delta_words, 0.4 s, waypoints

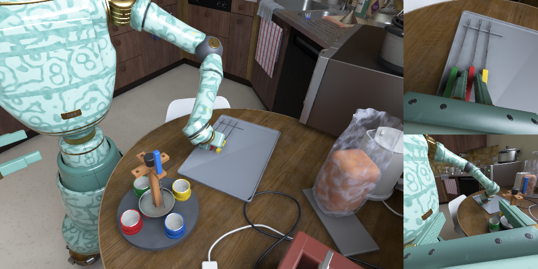R -391 386 420, 72 7 69, 69 -11 -71, 110. L 56 627 714, 31 74 60, 89 0 -45, 16. Base. Camera 648, 1 64 77, 100 -1 0

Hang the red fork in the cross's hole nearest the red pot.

R right 0 L right 1 away 1 tipaway 0 close 16
